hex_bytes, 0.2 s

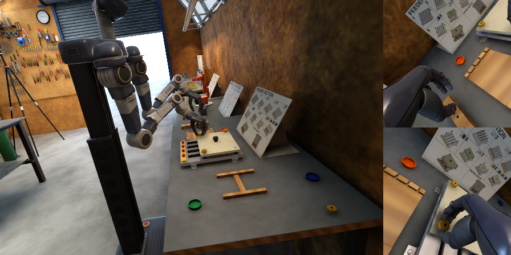R -13 441 1160, 0 100 -2, 100 0 -3, 18, tips 14 28 124, 24 62 125, 7 61 126, -10 43 56, -22 41 51. L -19 376 1446, 0 100 0, -96 0 29, 27, tips 15 -26 124, 24 -68 126, 6 -68 125, -10 -41 66, -21 -39 59. Base. Camera 519, -5 33 94, 99 14 0

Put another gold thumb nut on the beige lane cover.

7FC7FF801800800800F7081F8027FF8008008007FD7ED7F8800800800800800800800800800800800800B8D800800800800800800800800800800800800800800800800800800
